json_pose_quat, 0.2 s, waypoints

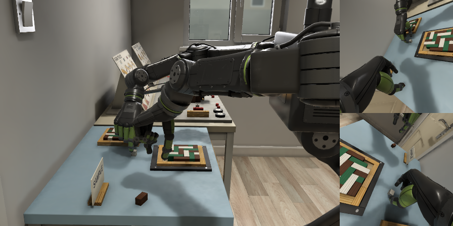R 532 -5 37, 0 0 -100, 7 100 0, 20, tips 15 22 124, 15 71 126, 6 44 74, -10 40 66, -21 39 60. L 423 221 118, 0 0 -100, -82 57 0, 20, tips 15 -23 125, 15 -71 126, 7 -44 74, -10 -40 66, -22 -39 59. Base. Camera 318 911 419, 10 -95 -28, -99 -11 1
{"right": {"position": [0.532, -0.005, 0.037], "rotation": [0.001, -0.037, -0.999, 0.001], "gripper": 0.020, "thumb": [0.015, 0.022, 0.124], "index": [0.015, 0.071, 0.126], "middle": [0.006, 0.044, 0.074], "ring": [-0.010, 0.040, 0.066], "little": [-0.021, 0.039, 0.060]}, "left": {"position": [0.423, 0.221, 0.118], "rotation": [0.000, -0.461, 0.887, -0.003], "gripper": 0.020, "thumb": [0.015, -0.023, 0.125], "index": [0.015, -0.071, 0.126], "middle": [0.007, -0.044, 0.074], "ring": [-0.010, -0.040, 0.066], "little": [-0.022, -0.039, 0.059]}, "base": [0.000, 0.000, 0.000]}

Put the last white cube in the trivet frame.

{"right": {"position": [0.532, -0.008, 0.025], "rotation": [0.002, -0.055, -0.999, 0.001], "gripper": 0.011, "thumb": [0.015, 0.028, 0.124], "index": [0.015, 0.065, 0.126], "middle": [0.006, 0.043, 0.073], "little": [-0.022, 0.039, 0.060]}, "left": {"rotation": [-0.004, -0.466, 0.885, -0.002], "gripper": 0.019, "little": [-0.021, -0.039, 0.060]}}
